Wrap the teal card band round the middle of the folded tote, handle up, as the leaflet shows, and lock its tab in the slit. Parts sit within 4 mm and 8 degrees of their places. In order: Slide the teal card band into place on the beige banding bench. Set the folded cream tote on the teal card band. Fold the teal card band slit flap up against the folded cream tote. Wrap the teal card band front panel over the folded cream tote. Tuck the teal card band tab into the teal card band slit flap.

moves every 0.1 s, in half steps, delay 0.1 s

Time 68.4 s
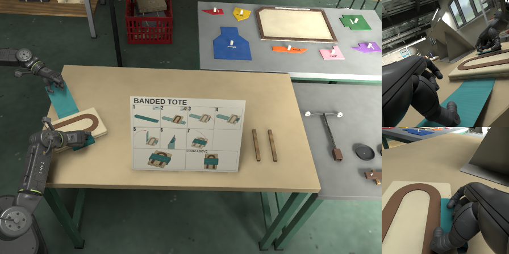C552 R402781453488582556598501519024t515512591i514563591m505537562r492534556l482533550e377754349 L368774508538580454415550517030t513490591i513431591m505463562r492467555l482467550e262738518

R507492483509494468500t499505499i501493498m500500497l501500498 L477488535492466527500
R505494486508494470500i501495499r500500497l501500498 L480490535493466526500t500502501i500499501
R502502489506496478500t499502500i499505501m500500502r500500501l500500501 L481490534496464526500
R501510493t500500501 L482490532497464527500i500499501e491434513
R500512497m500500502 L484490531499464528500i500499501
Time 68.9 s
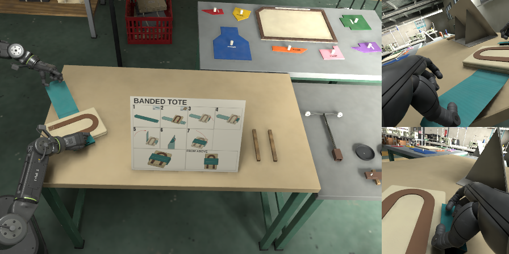C552 R404780451502580560595480523017t514517590i515557590m505536560r492534553l482533548e375755343 L364772517533585458406532491032t513491592i513430592m505463562r492467555l482467550e256728521

Rt500499500 L484490531499464528500t500501501i500499501
Rt499499500 L485492532502464528500i500499501
Rt498498500 L486494531502464528500t500502502i500498502
L486496528506466529500
Rt497498500 L489500525512468529500t500501500i499500500
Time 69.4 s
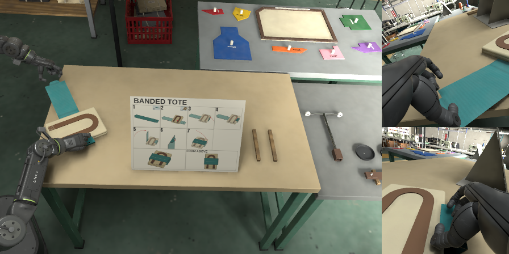C552 R404781450503580560595478524020t515517590i514563591m505537562r492534555l482533550e374756342 L360771524525591466407513466034t513493593i513428594m505463562r492467555l482467550e256715523

R499502499 L491504519520472528500i500501499
Rt496498500 L495510512527478529500t500499498i500502498
L500514503534486528500t500499499
L503520500538494526500t499498499i500501500e545486497
L504528496538498523500t500499499i500500499e549488496
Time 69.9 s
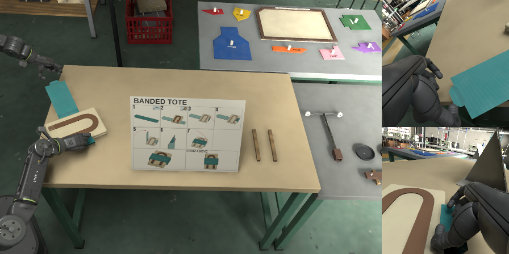C552 R404781450503580560595478524021t515516590i514563591m505537562r492534555l482533550e374756343 L358773528510598484413501450034t513493592i513429593m505463562r492467555l482467550e261709523

Rt496498501e503498500 L502534494537500522500e549496496
L500540497528500517500
L497542500
L496534502
Rt496498500 L497518500501500501500
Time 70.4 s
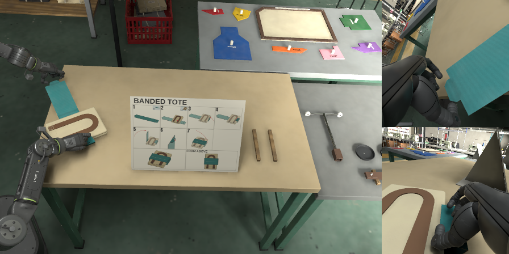C552 R404781450503580560595478523021t514516591i514563591m505537562r492534555l482533550e375755343 L358781529497600507414500450032t513492591i513429592m505463562r492467555l482467550e269709522

L499504499501500501500
Rt496498500
hold
hold
hold
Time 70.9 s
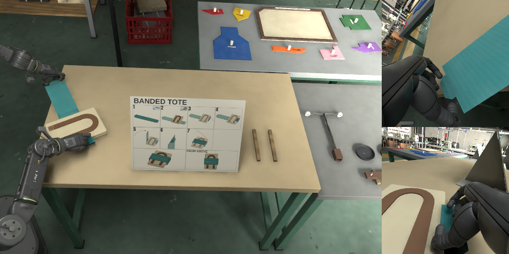C552 R404781450503580560595478523021t514516590i514563591m505537562r492534555l482533550e375755343 L358783529496600508414500449033t513492591i513429592m505463562r492467555l482467550e270710522

hold
Rt496497500 L497498503490500494500t501502502i500499502
L493498507478500486500t500503503i500498503
L489498509468498479500t499503503i500497504
L489500509462498477500i500499502
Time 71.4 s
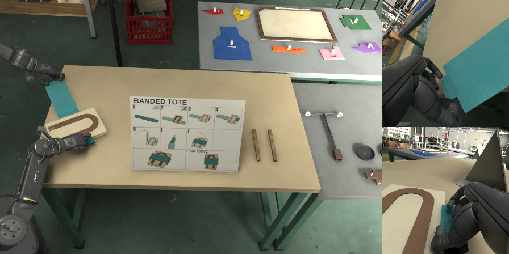C552 R404781450503580560595478523021t513516590i514563591m505537562r492534555l482533550e375755343 L358783530499600502414500450035t514493593i513428594m505463562r492467555l482467550e268711522

L492504506459500474500
Rt497498500 L495508503459500474500
L497512500459500474500t500499500
Rt498498500 L499514499459500474500
L500514500459498474500t500499499i500501499
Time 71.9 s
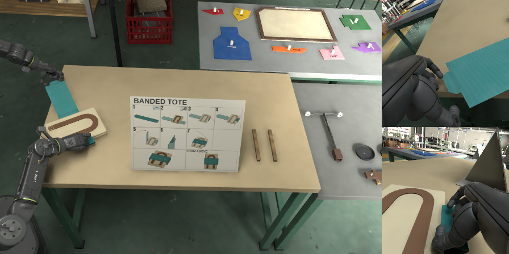C552 R404781450503580560595478523021t513516590i514563591m505537562r492534555l482533550e375755343 L357784530515595473414499449037t512495595i513427596m505463562r492467555l482467550e261714523

L500516500462498474500
Rt499498500 L501514499466498478500
L500510497472500481500
L500506497482500487500
Rt499497500
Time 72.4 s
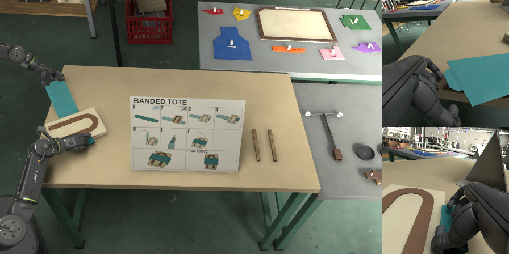C552 R404781450503580560595478523021t514516590i514563591m505537562r492534555l482533550e375755342 L358787529530581449414499449035t512493594i513428595m505463562r492467555l482467550e257725522

hold
hold
hold
Rt499497500 L509498481490500494500
L519494463482500490500
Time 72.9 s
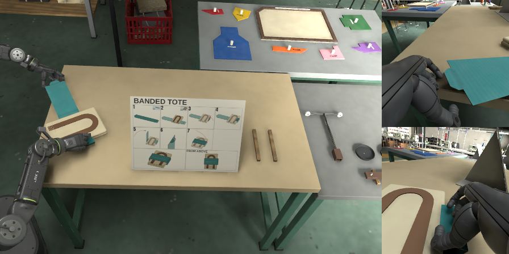C552 R404781450503580560595478524022t514515590i514563591m505537562r492534555l482533550e375755342 L358788529532578446414500449035t512493594i513428595m505463562r492467555l482467550e257727521

Rt500496500 L523472459493502493500
L522444463510504501500e512448511
Rt501496500 L516422469524510506500
L514414472531518504500
Rt502496500 L515414474528526495500
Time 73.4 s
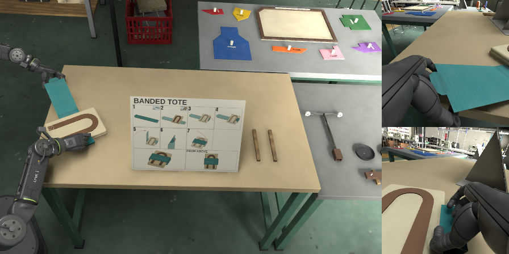C552 R404781450504580560595478524024t515513590i514563591m505537562r492534555l482533550e375755342 L362781522533577445413502451035t512493594i513428595m505463562r492467555l482467550e258722522

L517420472522532487500
Rt500496501 L519426469517536481500
Rt500499500 L521434468514538478500
Rt499497501 L525440463514538478500
Rt500500499 L526446462511538478500
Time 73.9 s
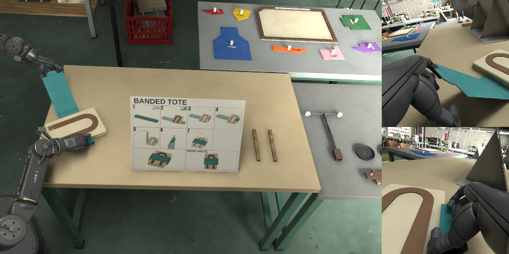C552 R404781450503580560595478523028t518509591i514563591m505537562r492534555l482533550e375755342 L365764517528583452405517473035t512493594i512428595m505463562r492467555l482467550e258717523

L529458459513536477500
Rt499500499 L529474459513536477500t500499498i500501498
Rt499498500 L520504462514534475500t500497501i500503500
Rt499499500 L515532465514532472500t500499499i500502498
L510556471515532471500t500498499i500501500e522562484
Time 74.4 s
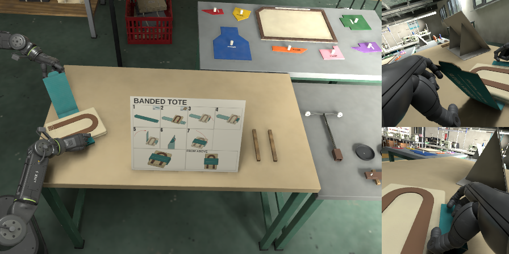C552 R404781450504580560595478523028t518509591i514563591m505537562r492534555l482533550e375756342 L371757509529583452406534502033t512492593i512429594m505463562r492467555l482467550e264722522

L505570473515530471500t501496498i501503499m500500499r500500499l500500499e524566481
L507572471516530469500t501492498i501507499m500500497r500500498l500500498
L505572470516530469500t501489498i502511497r500500497
L507570468516528469500i501509496m500500497l501500498
L508566464516528469500t499505500i499495500m500500503r500500502l500500501
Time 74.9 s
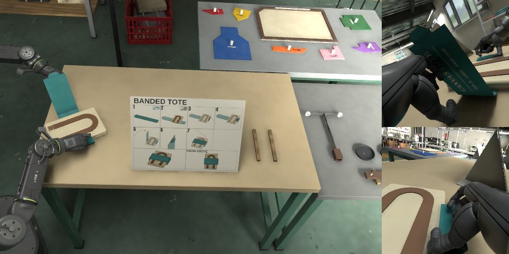C552 R404781450504580560595478523028t518509591i514563591m505536562r492534555l482533550e375755342 L373771503536581454419552527022t513485591i514437592m505463560r492467553l482467548e268736518

L511554464522524469500m500500503r500500502
L511540464525518469500e515552471
L512526465529510470500i500496500r499500501l500500501
L513514464531506471500
L517502462525502477500
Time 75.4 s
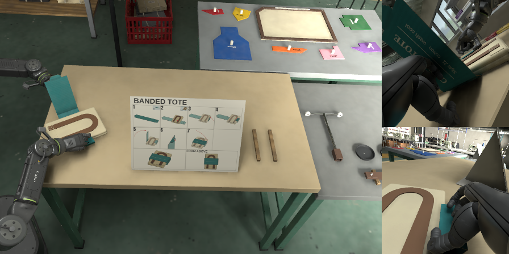C552 R404781450503580560595478523028t518509591i514563591m505536562r492534555l482533550e375756342 L376782496548578460438562548029t512489591i513432592m505463562r492467555l482467549e271748511

L522492460516502485500
L516490469
hold
hold
hold
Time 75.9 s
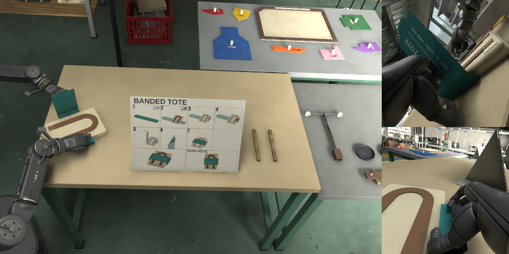C552 R404781450503580560595478523028t518509591i514563591m505537562r492534555l482533550e375756342 L380781489556577468446563556030t512489591i513431592m505463562r491467555l482467550e272751510

hold
hold
Li499500500
hold
hold
hold
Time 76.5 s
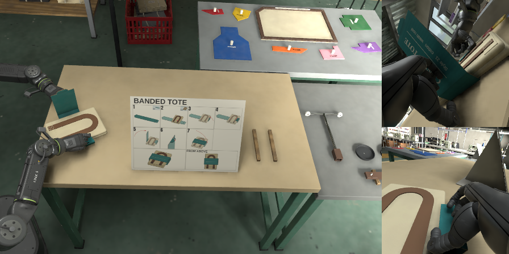C552 R404781450504580560595478523028t518509591i514563591m505536562r492534555l482533550e375756342 L380781489556577468446563556030t512489591i513431592m505463562r491467555l482467550e272751510

hold
Li499501499
Li500501499
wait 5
Li499499501
hold
hold
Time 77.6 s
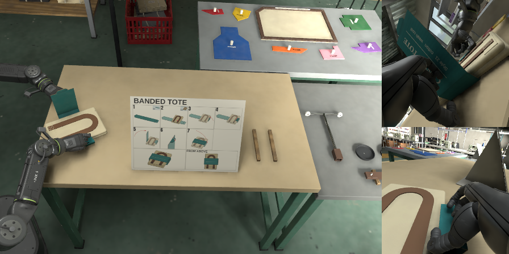C552 R404781450504580560595478523028t518509591i514563591m505537562r492534555l482533550e375756342 L380781489556577468446563556029t512489591i513431591m505463562r491467555l482467550e272751510

hold
hold
hold
hold
hold
hold
Li500501500
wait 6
Li500500499
hold
hold
hold
hold
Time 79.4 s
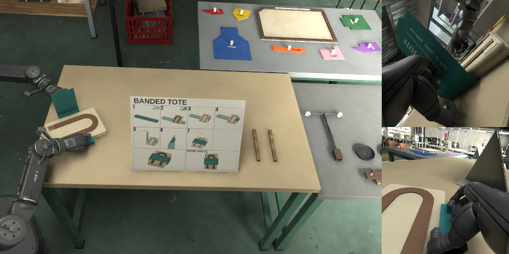C552 R404781450503580560595478523028t518509591i514563591m505537562r492534555l482533550e375756342 L380781489556577468446563556029t512489591i513432591m505463562r491467555l482467550e272751510

Li500499501
hold
hold
hold
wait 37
L507496483
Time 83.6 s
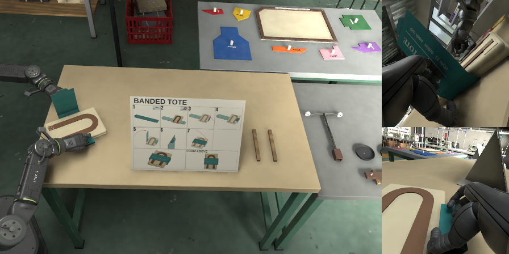C552 R404781450503580560595478523028t518509591i514563591m505537562r492534555l482533550e375756342 L380781489556577468446563556029t512489591i513431592m505463562r491467555l482467550e272751510

L516492466
L524494455
L527494452499500499500e526502491
L527496454494498495500e523510486
R499496499 L523494459492498491500
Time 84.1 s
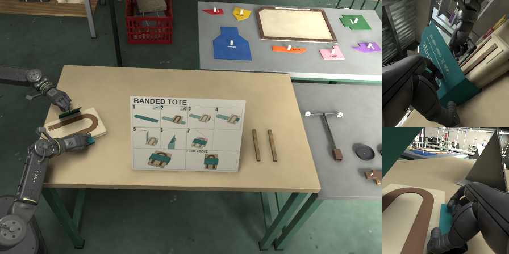C552 R404781450504580560595478523028t518509591i514563591m505537562r492534555l482533550e375756342 L384780482556576467446563556029t512489591i513431592m505463562r491467555l482467550e275751509

R496484499500502500500 L515496471
R497470495500504500500 L506496484499500499500
R504470477500502500500t498501500 L501498493504500504500
R513482458501496499500t497505500 L500500497507502507500
R522500442503490497500t497506500 L500502497509502508500i500501499
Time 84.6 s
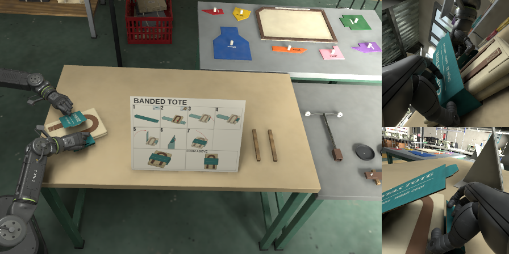C552 R404777448504580560595478522028t516509591i514563591m505536562r492534555l482533550e375754342 L386780478558575466447565554030t512490591i513431592m505463562r491467555l482467550e277753507

R523516435502486494500t498505500 L501502496509502508500
R516534445504490490500t499504499 L500502497510502509500
R506546463503498487500 L500502497510502509500
R491540489502514489500t500501499 L499502499509502511500
R482526508501526493500i500498500e475548528 L499502499508502509500i500500501
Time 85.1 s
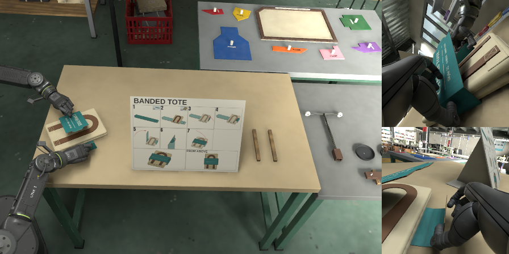C552 R408783438506578562592472527022t515516590i513564591m505536562r492534555l482533550e373752330 L387781477552580471444558559029t512490591i513432591m505463562r491467555l482467550e279749509

R480508517501536496500t498500500e477550547 L499502499507502507500
R483498517501540496500e481548552 L499500499507502507500
R487494512500538497500 L499500499
R489496509500532497500 L499500499504500504500i499499500
R493496505
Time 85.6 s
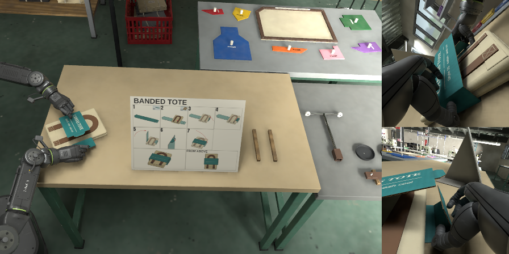C552 R405785440523578559595469503021t513516590i514563591m505536562r492534555l482533550e368762337 L387782477548584474442552563029t512490591i513432591m505463562r491467555l482467550e281745510

L499498499501500501500
R497498500500504500500
hold
hold
hold
R499498499i500500501
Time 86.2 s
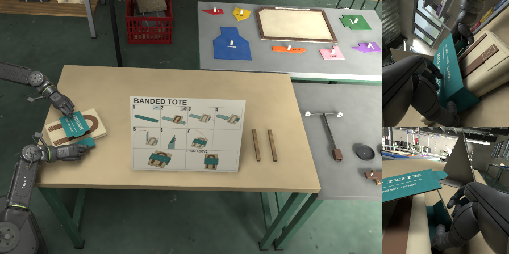C552 R405784441528578557595469497021t513516590i514563591m505536562r492534555l482533550e366764341 L387781477547585475442551563030t512490591i513431591m505463562r491467555l482467550e281744511

R497498497
R487498488501502499500
R478498480501502496500
R480500472501496496500
R490504469500484494500i500500499
R505508467501470496500 Li500501500
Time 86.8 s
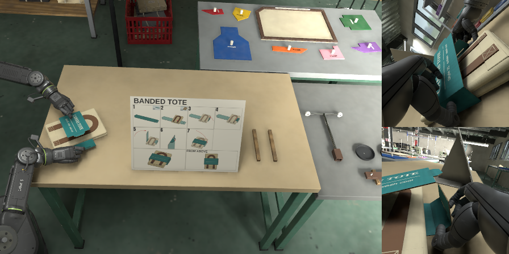C552 R402784438529577557594467497021t513516590i514563592m505536562r492534555l482533550e365765338 L387781477547585475442551563030t512490591i513431591m505463562r491467555l482467550e281744511

R515510468501462496500
R528508480500466497500
R535506496500476497500e520466480
R533504513500490497500e518486510
R525502522501502499500
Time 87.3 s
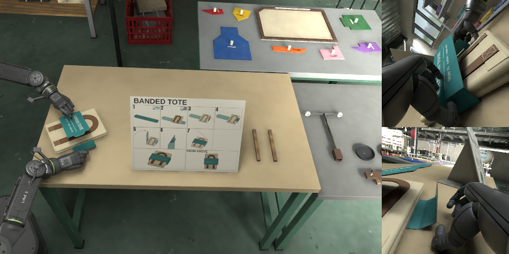C552 R407786434518576562592464517021t514516590i514563591m505536562r492534555l482533550e367757327 L387781477547585475441551563029t512490591i513432591m505463562r491467555l482467550e281744511

R509498526500512500500
R496496526500520503500
R484490524499524504500
R480486517499524507500
R479486508500520506500t500499500 L500498494
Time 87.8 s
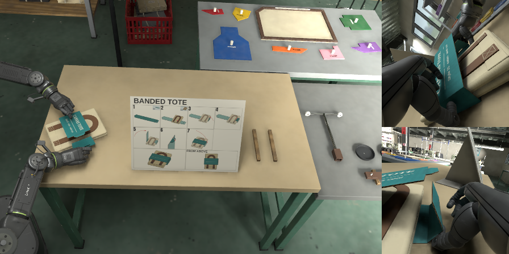C552 R408786439523577560594466508021t513516590i514563591m505536562r492534555l482533550e368760334 L387782477547585475441551563029t512490591i513432591m505463562r491467555l482467550e281744511

R485490502500516506500 L502498491
R490496499500510503500 L504498490
hold
Rt502500500
R499498499t502500501
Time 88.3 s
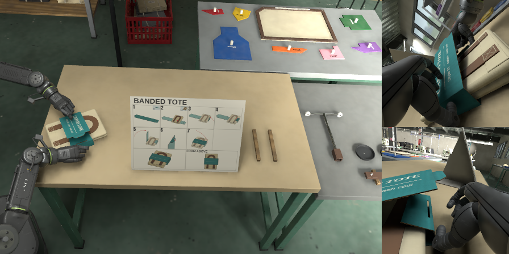C552 R406784439526577558595469499021t512516590i514563591m505536562r492534555l482533550e367763338 L387781476547585475441551563030t512490591i513432591m505463562r491467555l482467550e282744510

Lt500500499
hold
Lt501500499
hold
R500500500
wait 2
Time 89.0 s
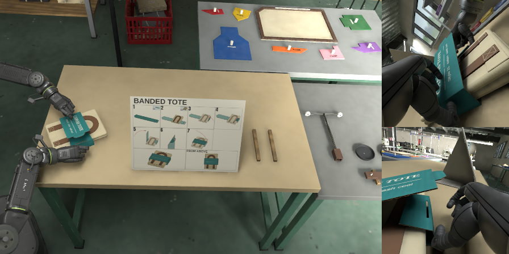C552 R406784439526577558595469499021t513516591i514563591m505536562r492534555l482533550e367763338 L387781476547585475442551563030t512490591i513432591m505463562r491467555l482467550e282744510

Rt502500499 Lt501500500
hold
R497498497500506494500 L501502496504502504500t502500500
R496496496499510489500t501500500 L502504494509506508500
R494496495500512484500 L502506494512506511500
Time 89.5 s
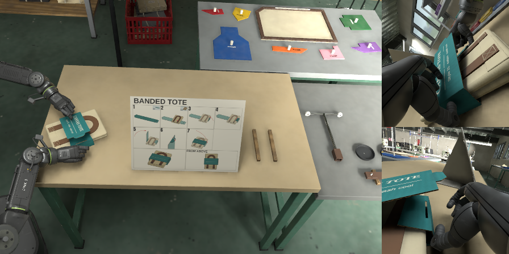C552 R406784439528577557595467498021t514516590i514563591m505536562r492534555l482533550e367763338 L387782476546586476441549564030t513490591i513432591m505463562r491467555l482467550e282744510

R494496495500510484500 L502506494513506512500
R496496496500504476500 L502506494516504515500e527462505
R496494496500498470500t499500500 L501508496519502517500
R497494497500488470500 L500508497515502513500
R497496500501482474500e504488480 L500504497510500509500t500500499
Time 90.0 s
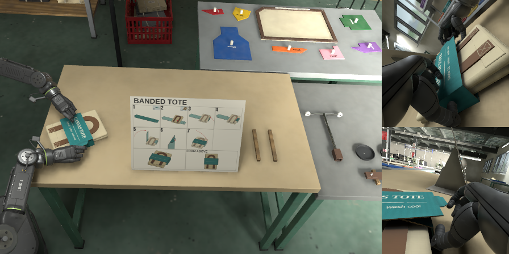C552 R405783438542572556588453495021t514516590i514563591m505536562r492534555l482533550e364766339 L388784475536592485440536571030t514490591i513432591m505463562r491467555l482467550e287737511

R497496503502478480500 Li500499500
R497496503502478483500 L499500499503500503500t499500500
R499498501501478490500
R499498501501476496500
R499498501501474499500
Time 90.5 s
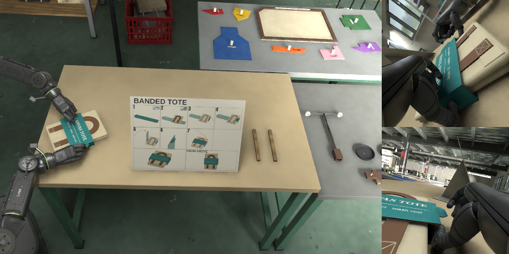C552 R405783439541566563581442508021t513516590i514563591m505536562r492534555l482533550e365763335 L388784475533594488439531573030t513490591i513431591m505463562r491467555l482467550e289735511

R497498503500472500500
R497498503500474500500
R499500501499478501500
R499500501496484510500
R501502501494490519500
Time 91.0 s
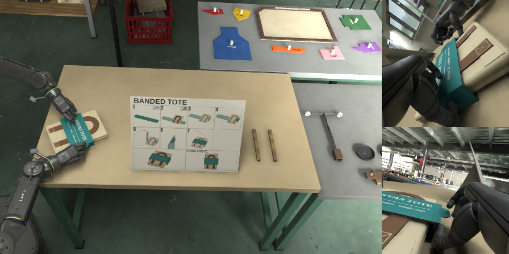C552 R405783440529566569578442523021t513516590i514563591m505536562r492534555l482533550e367759330 L388784475533594488439531573030t513490591i513431591m505463562r491467555l482467550e289735511

R501502501492494525500
R501502501490496526500 Li500500501
R501504501488498532500e532462507
R501506501487500539500
R501506501483498544500
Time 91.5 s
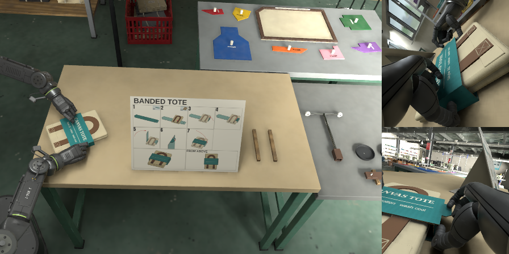C552 R405784440513574566587460529021t513516590i514563591m505536562r492534555l482533550e372753330 L388784475533594488439531573030t513490591i513431592m505463562r491467555l482467550e289735511

R501508501483494544500
R500508503483488541500
R499506504485480535500i500500501
R499502504489478525500
R499498504494478513500 Li500500499
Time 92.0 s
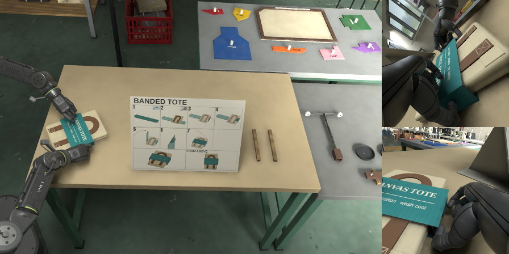C552 R404786441485581556592490539021t513516590i514563591m505537562r492534555l482533550e379744332 L388784475533594488439531573030t513490591i513431592m505463562r491467555l482467550e289735511

R499496501501484499500 L497498500497500497500
R497494500508488485500 L497498500493500493500
R496494499510492480500 L496496502491500492500
R494492500511494478500 L496496502491498492500i500500501
R494494500513494479500 L497496503493498493500
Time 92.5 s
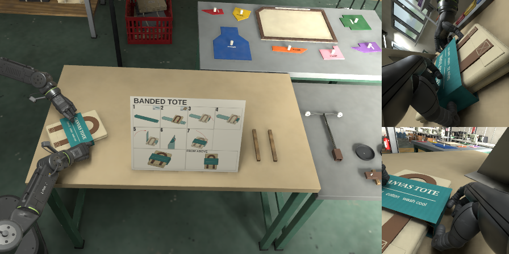C552 R404785441483581556587485547021t513516590i514563592m505537562r492534555l482533550e380741332 L388784476536592484440536571030t513490591i513431591m505463562r491467555l482467550e288736511

R494494500514492481500 L497496503494498495500
R494496500516490479500 L496496504494500495500
R494494500516488476500 L495498503494500495500
R496496499513490479500 L495498503494500495500
R496496499512490484500
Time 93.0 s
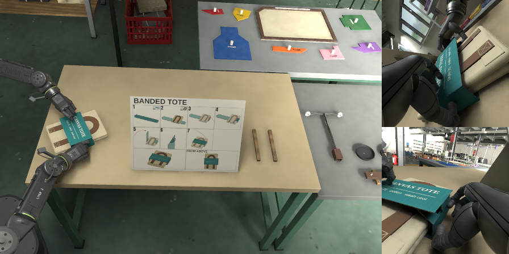C552 R404784441492577564579467551021t513516590i513563592m505536562r492534555l482533550e376746329 L387783476540590480441542569030t513490591i513431592m505463562r491467555l482467550e286739511

R496496502511488488500i500499500 L496498504
R495496503508482491500 L495500506
L495500506501500501500
Rt500500501
hold
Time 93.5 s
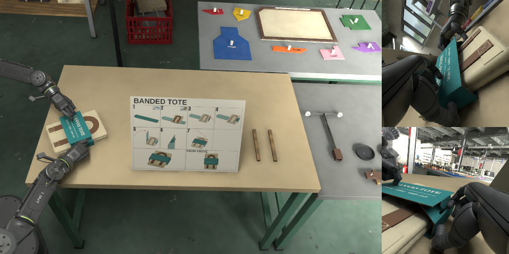C552 R403784442491574567572458556021t513516590i514562592m505537562r492534555l482533550e375747328 L387783477540589479441543569030t513490591i513431592m505463562r491467555l482467550e285741511

hold
Li500500499
hold
Rt501500500i500501500
R499500501
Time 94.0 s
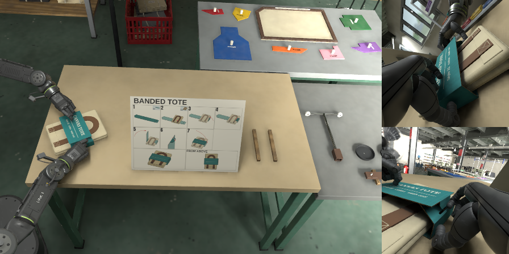C552 R403784442491574567571458556021t513516591i514562592m505537562r492534555l482533550e375747328 L387783477540589480441542569030t513490591i513431591m505463562r491467555l482467550e285740511

L497498500i500500501
hold
hold
R496498502500498500500 L497500503
R495498503 L497500503
Rt500499499 Li500501500
